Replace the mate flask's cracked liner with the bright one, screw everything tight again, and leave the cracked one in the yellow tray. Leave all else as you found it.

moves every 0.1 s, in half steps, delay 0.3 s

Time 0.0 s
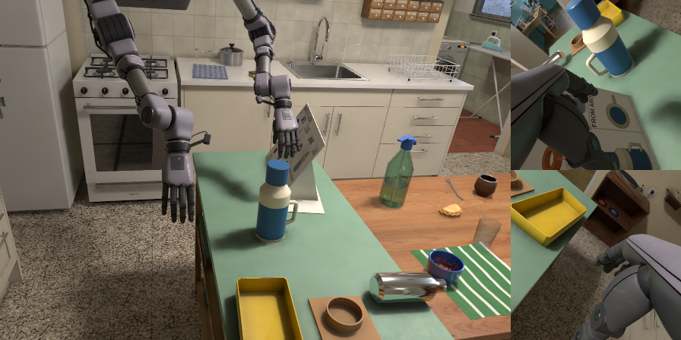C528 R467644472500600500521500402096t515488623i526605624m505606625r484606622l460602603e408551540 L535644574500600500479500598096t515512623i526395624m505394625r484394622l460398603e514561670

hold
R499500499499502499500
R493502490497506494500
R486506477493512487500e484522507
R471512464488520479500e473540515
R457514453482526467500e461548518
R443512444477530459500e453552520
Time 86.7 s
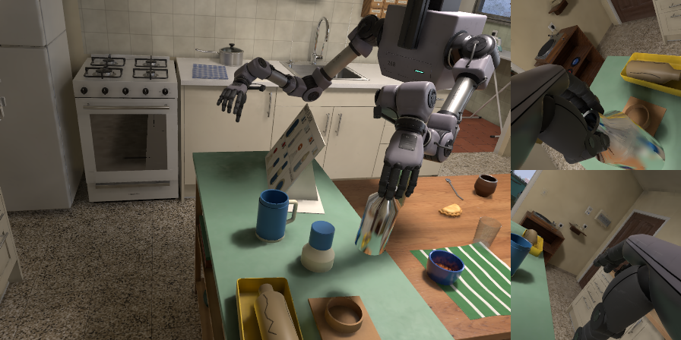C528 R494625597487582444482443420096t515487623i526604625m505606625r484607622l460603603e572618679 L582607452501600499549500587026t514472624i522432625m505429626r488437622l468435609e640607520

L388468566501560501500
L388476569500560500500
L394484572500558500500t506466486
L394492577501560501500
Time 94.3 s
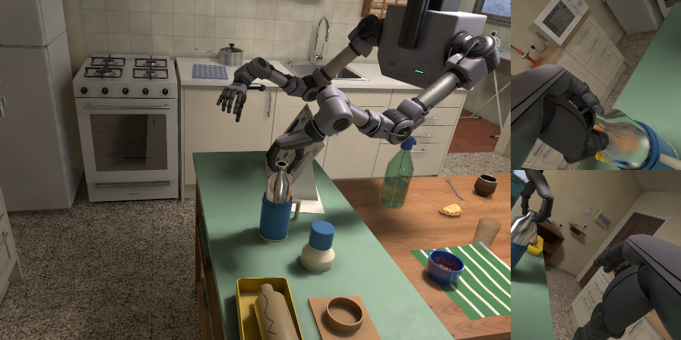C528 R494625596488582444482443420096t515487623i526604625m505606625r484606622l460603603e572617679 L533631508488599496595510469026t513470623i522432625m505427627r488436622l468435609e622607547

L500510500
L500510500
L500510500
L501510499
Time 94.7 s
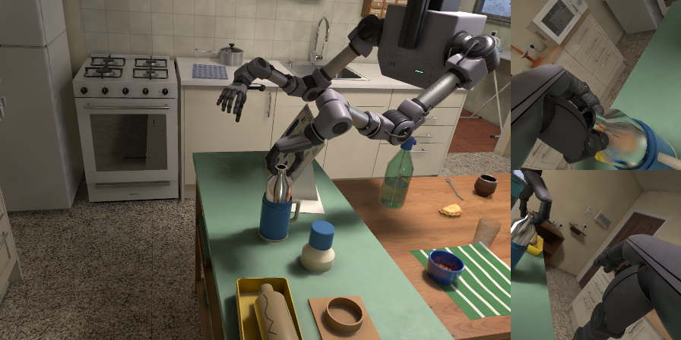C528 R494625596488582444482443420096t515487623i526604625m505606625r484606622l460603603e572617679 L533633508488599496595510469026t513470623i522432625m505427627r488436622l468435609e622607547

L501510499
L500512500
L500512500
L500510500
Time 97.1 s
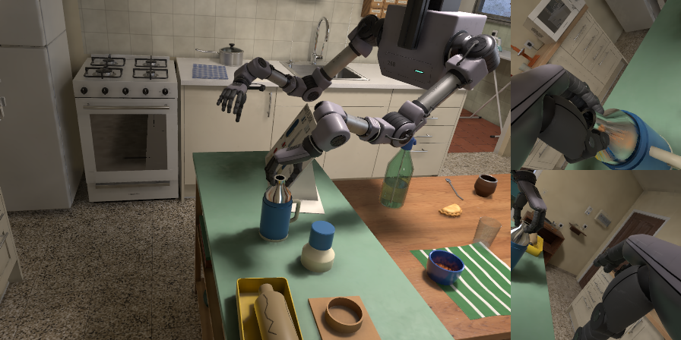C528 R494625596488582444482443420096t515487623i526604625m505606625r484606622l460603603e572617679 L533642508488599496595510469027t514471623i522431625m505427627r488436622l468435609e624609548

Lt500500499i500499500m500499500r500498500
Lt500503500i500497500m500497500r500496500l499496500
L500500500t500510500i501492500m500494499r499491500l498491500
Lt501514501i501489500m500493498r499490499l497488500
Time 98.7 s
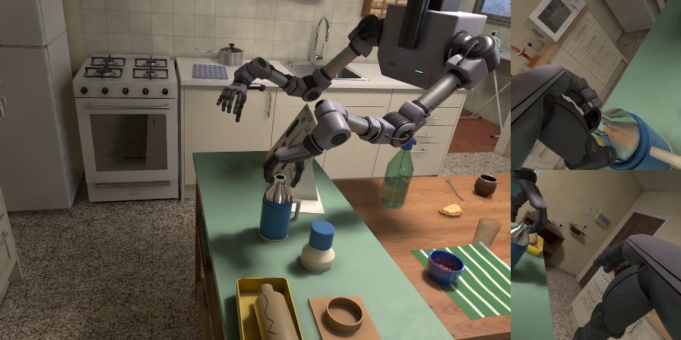C528 R494625597488582444482443420096t515487623i526604625m505606625r484606622l460603603e572617679 L533637508488599496595510469055t515488625i524418625m505418625r486418621l465418609e623608547

L540438501500526497500
L560450493499534496500l499498499
L577468484500536494500r500499500l499497499
L590498475502538493500l500498499
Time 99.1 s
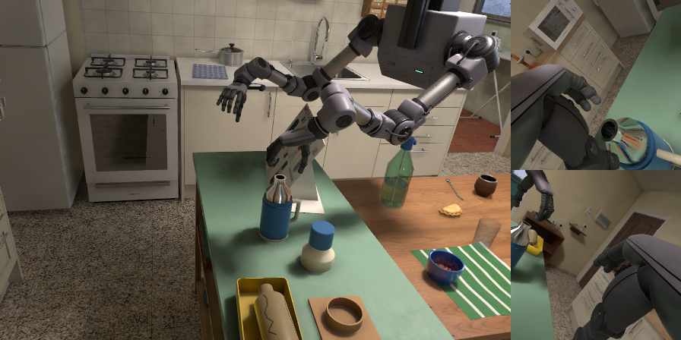C528 R494624597488582444482443420096t515487623i526604625m505606625r484606622l460603603e572617679 L538625509489599496591509460071t515496625i524410625m505410625r485410621l463412609e622606545

L598522469502540493500l500499500
L604548467500542494500l500501500
L601568469500542494500
L591588476502542493500l500499500
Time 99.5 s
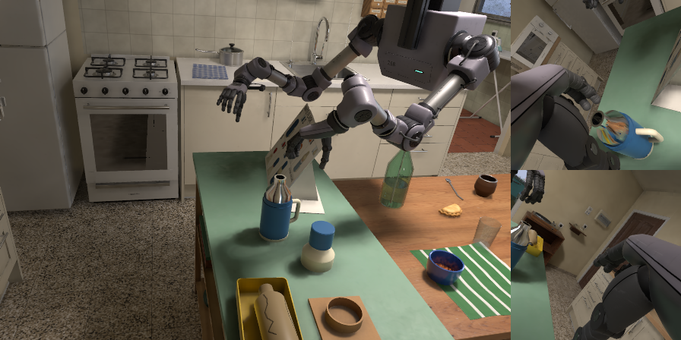C528 R494624596488582444482443420096t515487623i526604625m505606625r484606622l460603603e572617679 L555622504492600498578505437072t515497624i524410625m505410625r485410621l463410609e630609535

L575600486502540493500l500501501
L557608501500538494500l500501501
L537608515500536494500l500501500
L512610533500536494500l500499500
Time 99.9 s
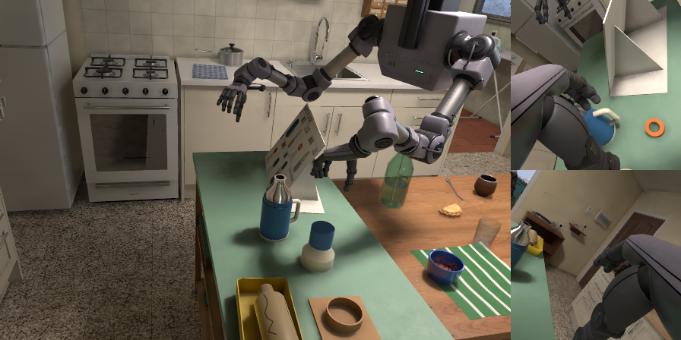C528 R494624596488582444482443420096t515487623i526604625m505606625r484606622l460603603e572617679 L574639499495600500556502417072t515497624i524410625m505410625r485410621l463410609e644615528

L491606548499534496500
L468600564499530496500
L458586569497526497500
L468550548499518499500
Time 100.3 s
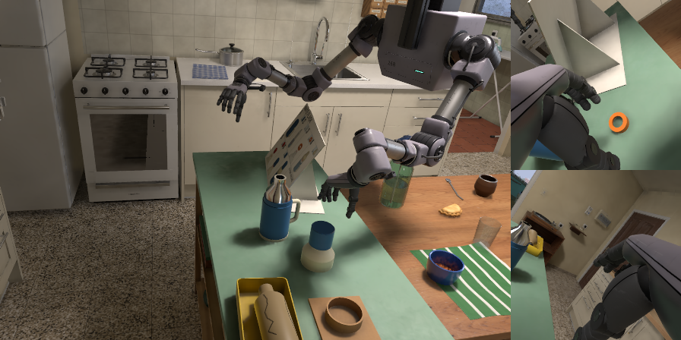C528 R494625596487582444482443420096t515487623i526604625m505606625r484606622l460603603e572618679 L578661505498600501533501406072t515497624i524410625m505410625r485410621l463412609e642617534

L486518520
hold
L501500499
L500504500t500499500i500502500m500502500r500502500l500501500
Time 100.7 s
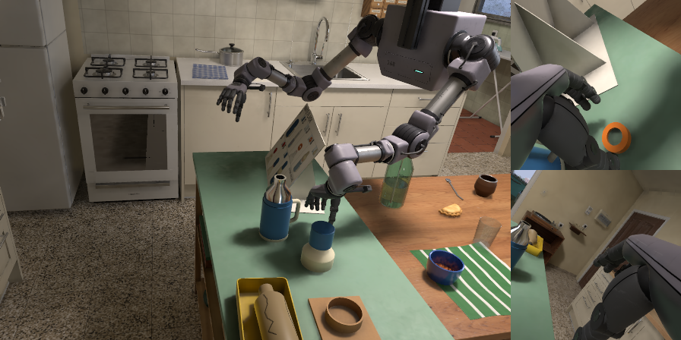C528 R494624597487582444482443420096t515487623i526604625m505606625r484606622l460603603e572617679 L572673515500600500520500402072t515497624i524410625m505410625r485410621l463411609e634615540

L501530499t500495500i500505500m500505500r500505500l501504500
L500554497r500505500l501503500
L501560499t500496500i500504500m500504500r500504500l500500499
L499550499t500496500i500503500m500501500r500504500l500500498
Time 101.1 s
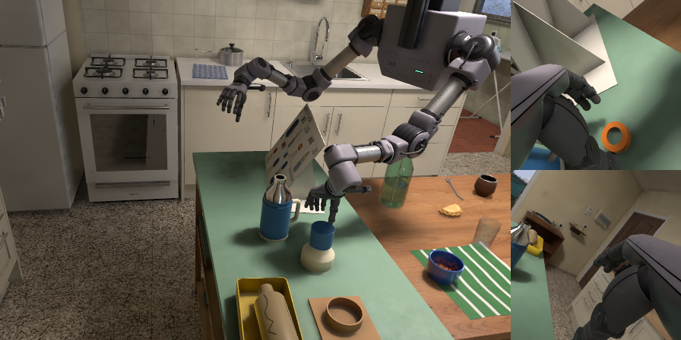C528 R494625596488582444482443420096t515487623i526604625m505606625r484606622l460603603e572617679 L572675515500600500521500402069t515496624i524412625m505412625r485412621l464415610e633614540

L500528500t501483499i499509500m500505499r501506500l500502498
L500510500t500498500i500503500m500503500r500502500l499497498
L500502500t500499500i500504500m500506500r500504500l500499499
Lt499501500i500504500m500507500r500505500l500502500
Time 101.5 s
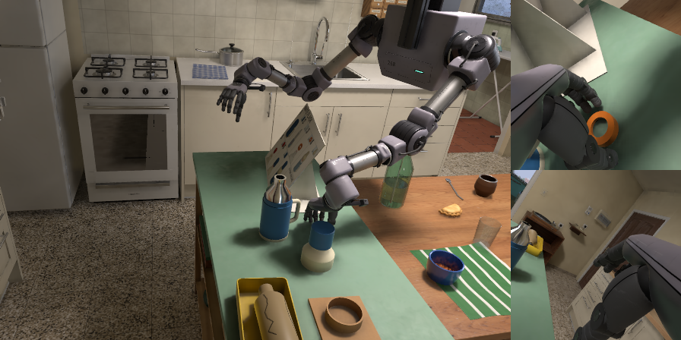C528 R494625596487582444482443420096t515487623i526604625m505606625r484606622l460603603e572618679 L572685514500600500521500402056t515488624i524418625m505416625r486417621l465419610e630611537

Lt500496500m500510500r501508500l502508500
Li500505500m500505500r500505500l501506500
Lt500496500i500505500m500504500r500505500l501505500
Lt500495499i500503499r500505500l501506500
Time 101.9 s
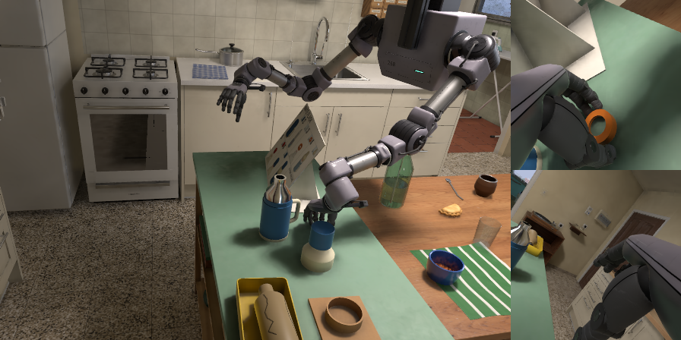C528 R494625596488582444482443420096t515487623i526604625m505606625r484606622l460603603e572617679 L572686514500600500521500402045t515484624i523424625m505425625r487424621l465421609e630611538

Lt501480496i499509498m500506498r500505500l501506500
Lt503466490i499516496m500509497
Lt504463487i499519495m500511496
Li498521495m500514496r500501500l500501500
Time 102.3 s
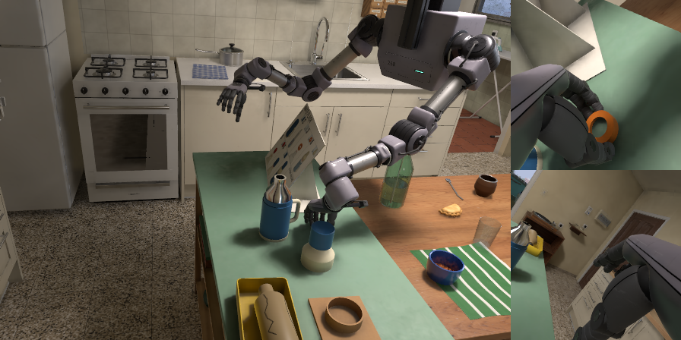C528 R494625596488582444482443420096t515487623i526604625m505606625r484606622l460603603e572617679 L572686514500600500521500402039t515481624i523427625m505427625r487430621l467429609e631611538

L500498500t504471491i498519495r500503500l501503500
L500482500t503480495i499515497m500513497
L501466499t503486497i499511498m500509498
L503456494t502489498i499508498m500507498
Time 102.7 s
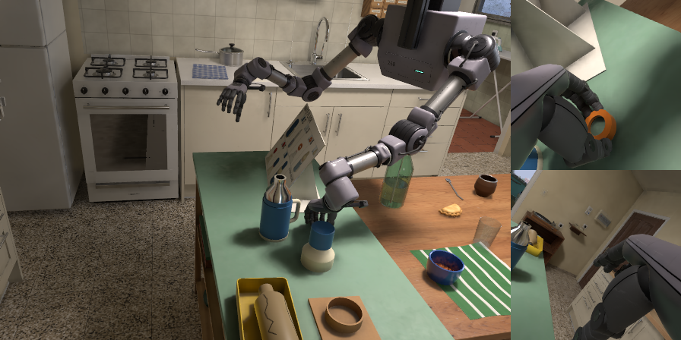C528 R494625596488582444482443420096t515487623i526604625m505606625r484606622l460603603e572617679 L572685514500600500521500402036t514478624i523427625m505426625r487432621l467431609e631611538

L503456486t502489499i499507499
L508452468501498496500t501489498m500507498
L509444446503494494500t501487498
L508430431503492494500
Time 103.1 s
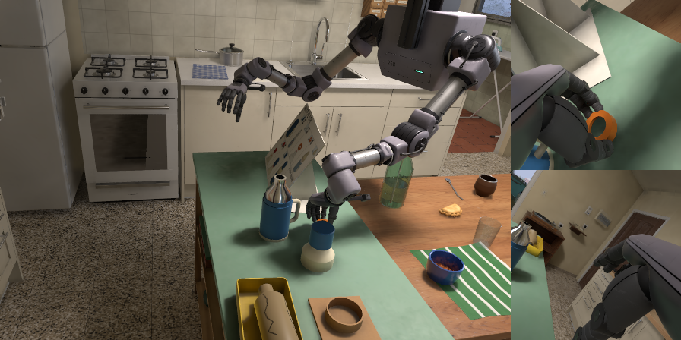C528 R494625597488582444482443420096t515487623i526604625m505606625r484606622l460603603e572617679 L572677513500600500521500402038t515480624i523428625m505427625r488434621l468433609e633614538

L503418425501490496500
L488412433500486500500
L476408446497484503500
L458410468494482508500
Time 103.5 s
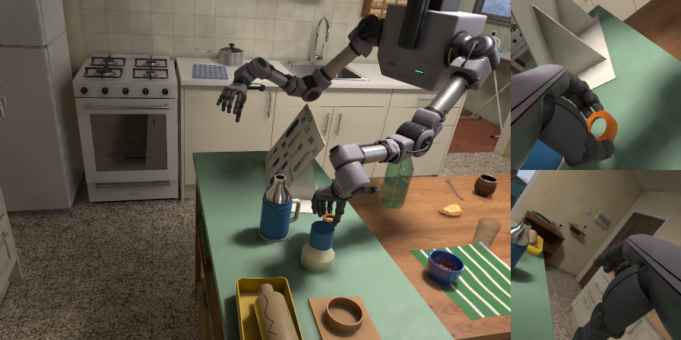C528 R494625596488582444482443420096t515487623i526604625m505606625r484606622l460603603e572617679 L574664501503600502526501403038t515480624i523428625m505427625r488434621l468433609e633608529

L444412488493482510500
L433414512494480511500
L424414531496480510500
L424422551500480506500
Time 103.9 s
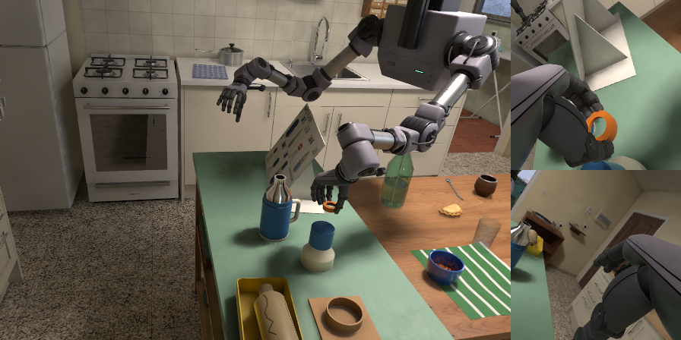C528 R494625596488582444482443420096t515487623i526604625m505606625r484606622l460603603e572617679 L566645493499600498538499407038t515480624i523428625m505427625r488434621l468433609e630601524

L427430565503482500500
L432434579506484494500
L439440584507486490500
L465464556504492493500
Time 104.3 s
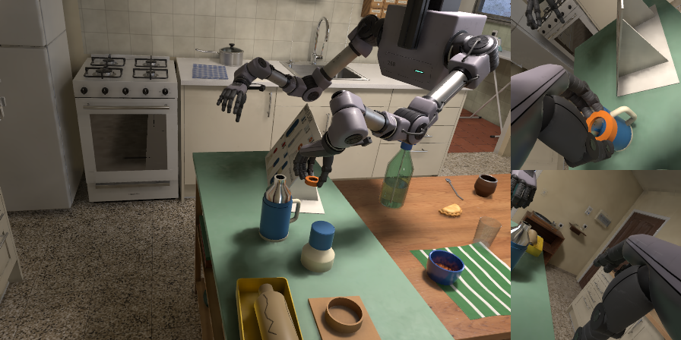C528 R494625596487582444482443420096t515487623i526604625m505606625r484606622l460603603e572618679 L551629502495600497550500414038t515480624i523428625m505427625r488434621l468433609e622597530

hold
hold
hold
hold
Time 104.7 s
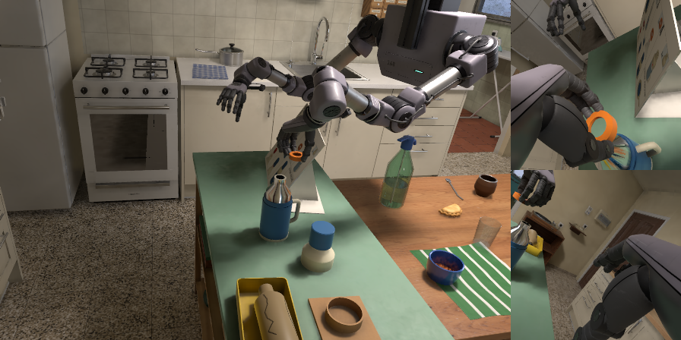C528 R494624597487582444482443420096t515487623i526604625m505606625r484606622l460603603e572617679 L543620514500600500556500417038t515480624i523428625m505427625r488434621l468433609e615593537

B501495504
B504486512
B508475522
B511465531
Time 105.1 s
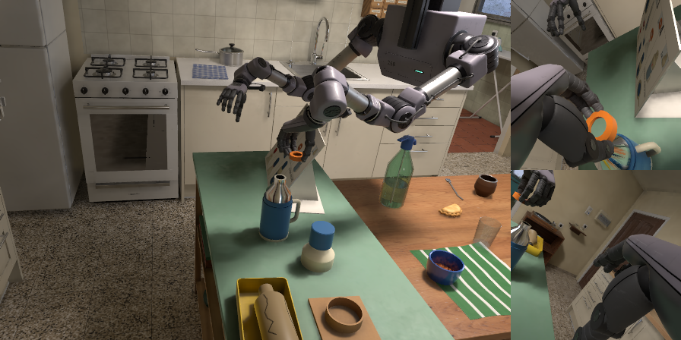C528 R494625596488582444483443420096t515487623i526604625m505606625r484606622l460603603e571617679 L543620513500600500556500417038t515480624i523428625m505427625r488434621l468433609e615593537

B514456539
B517448546
B520441551
B521436555
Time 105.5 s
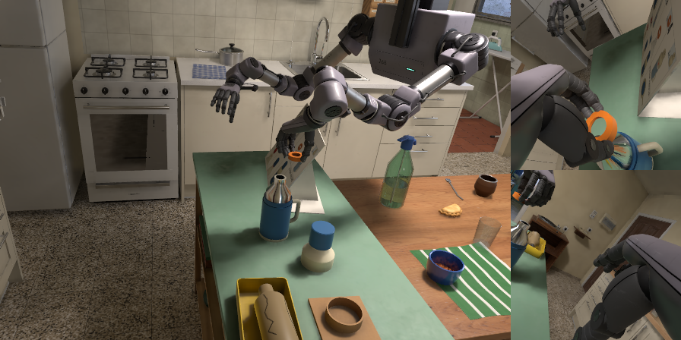C528 R486625591492582443489443419096t515487623i526604625m505606625r484606622l460603603e556618680 L542621513500600500562500422038t515480624i523428625m505427625r488434621l468433609e612593542

L497500500500500497500 B522434558
B523434559
B523433559
B522435557
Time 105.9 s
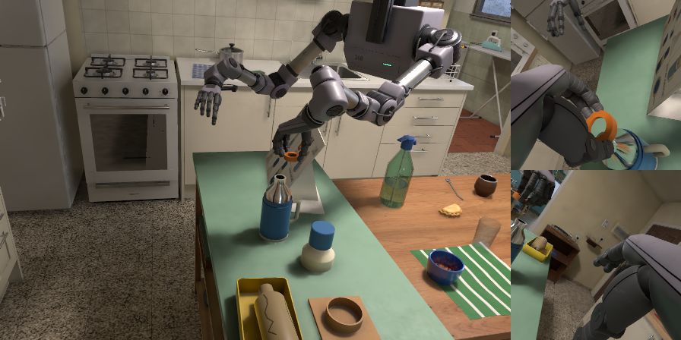C528 R470625581501582443502443418096t515487623i526604625m505606625r484606622l460603603e527617679 L538621512500600500574500432038t515480624i523428625m505427625r488434621l468433609e603593552

B521438555
B519443551
B517450545
B514458537
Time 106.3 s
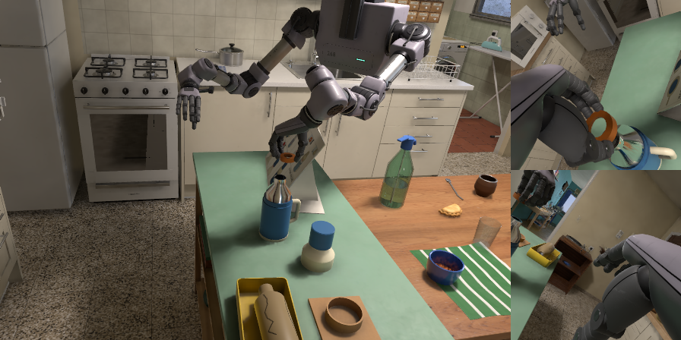C528 R457625567510582444515443419096t515487623i526604625m505606625r484606622l460603603e497617673 L535621510501600500584499445038t515480624i523428625m505427625r488434621l468433609e592593560

L501500501500500500500 B510467529
B507477520
L503500500 B503488511
hold
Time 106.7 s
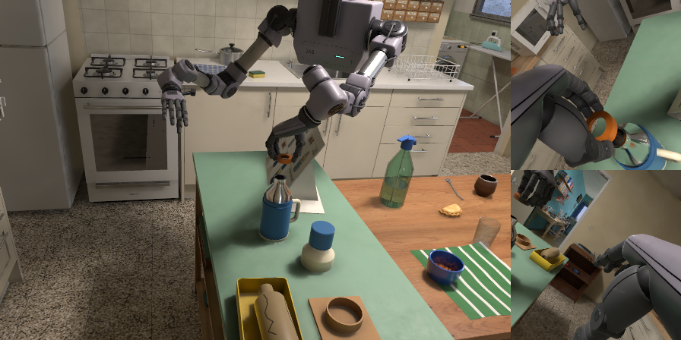C528 R449624556517582445524443422096t515487623i526604625m505606625r484606622l460603603e477617666 L533620508500600500589500455038t515480624i523428625m505427625r488434621l468433609e584593564

hold
hold
hold
hold
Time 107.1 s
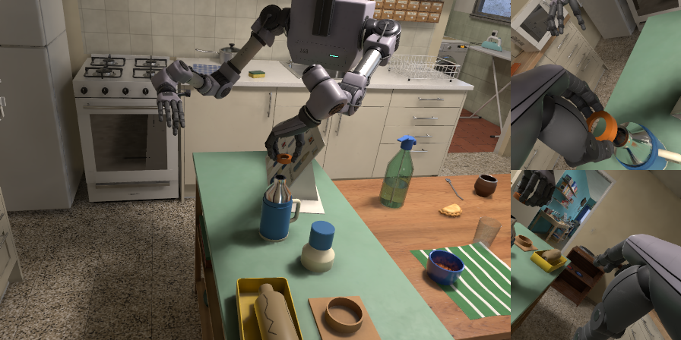C528 R448625554518582446526443422096t515487623i526604625m505606625r484606622l460603603e474617665 L533620508501600500590499457038t515480624i523428625m505427625r488434621l468433609e583593565

hold
L485512490500492500500
L469524480500484500500
L459534475500482500500
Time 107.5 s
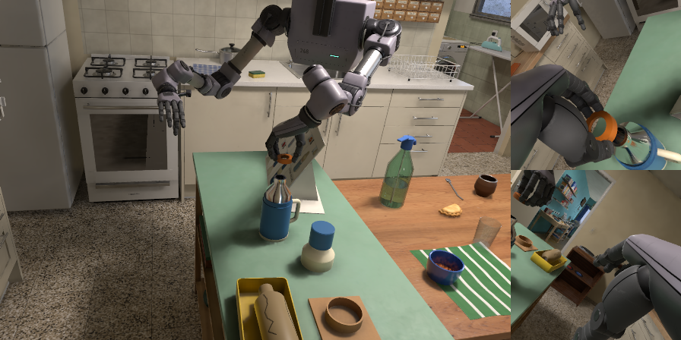C528 R448625554518582446526443422096t515487623i526604625m505606625r484606622l460603603e474617665 L533620508501600500590499457038t515480624i523428625m505427625r488434621l468433609e583593565

L461540477499484501500
L475528485499490501500
L492512494
hold
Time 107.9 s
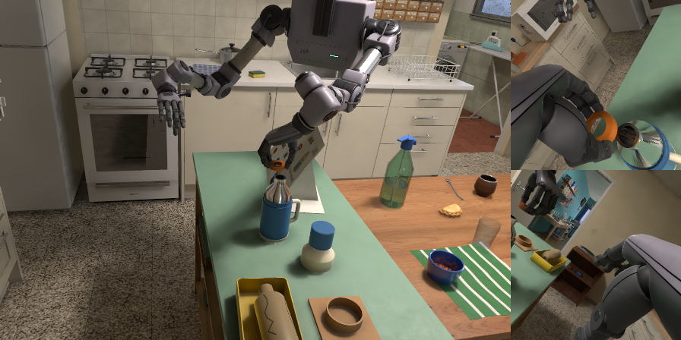C528 R448625554518582445526443422096t515487623i526604625m505606625r484606622l460603603e474618665 L526627504501600501594500467038t515480624i523428625m505427625r488434621l468433609e581588564

hold
L514504512500500503500
L528508523500500506500
L535514528500500506500
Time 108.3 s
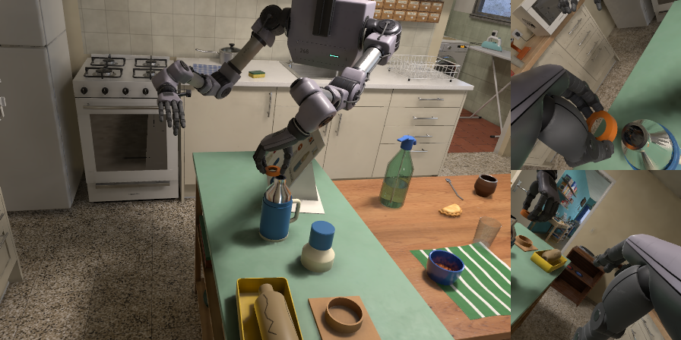C528 R448625554518582446526443422096t515487623i526604625m505606625r484606622l460603603e474618665 L525628503500600500595500469038t515480624i523428625m505427625r488434621l468433609e580588564

L529514525500500506500
L517518514
L510522507
hold
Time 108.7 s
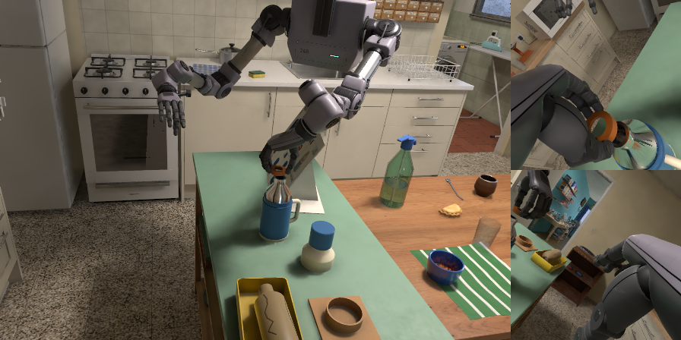C528 R448625554518582446526443422096t515487623i526604625m505606625r484606622l460603603e474617665 L530630507496600499595503469038t515480624i523428625m505427625r488434621l468433609e585599569

L500504500
hold
L500500500
hold
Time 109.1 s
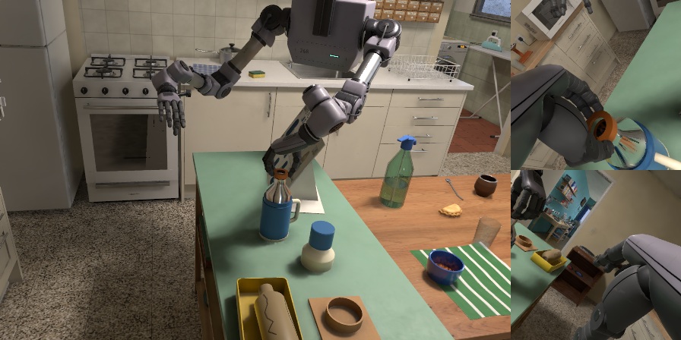C528 R448625554518582446526443422096t515487623i526604625m505606625r484606622l460603603e474617665 L532633508496600500595504469038t515480624i523428625m505427625r488434621l468433609e586601570

L500502500
L500504500
L500510500
L500514500
